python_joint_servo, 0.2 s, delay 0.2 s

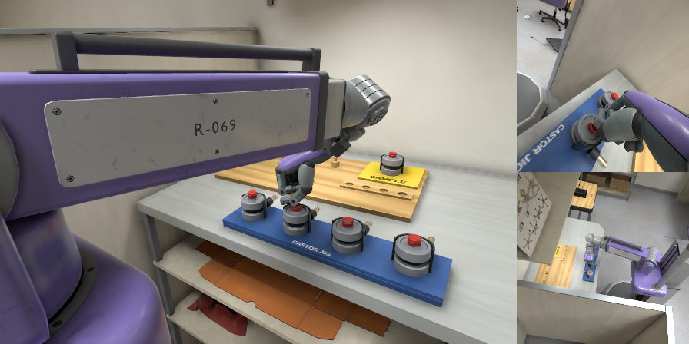R joints 16 84 29 33 -100 -113, 502 -33 66, -1 0 -100, -15 99 0, 0, tips 34 66 101, 17 34 78, 5 29 74, -8 26 69, -19 29 65. Torso joints 598. Base. Camera 28 -292 365, 75 54 -39, 57 -82 -7
arm.servo_j([0.282, 1.468, 0.029, 0.584, -1.751, -1.975])
arm.gripper.move(0.000)
arm.move_thumb(0.034, 0.066, 0.101)
arm.move_index(0.017, 0.034, 0.078)
arm.move_middle(0.005, 0.029, 0.074)
arm.move_ring(-0.008, 0.026, 0.069)
arm.move_little(-0.019, 0.029, 0.065)
torso.move(0.598)
base.move(0.000, 0.000, 0.000)

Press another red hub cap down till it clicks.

arm.servo_j([0.279, 1.498, 0.024, 0.591, -1.764, -1.963])
arm.move_thumb(0.032, 0.058, 0.107)
arm.move_index(0.018, 0.033, 0.077)
arm.move_middle(0.005, 0.029, 0.075)
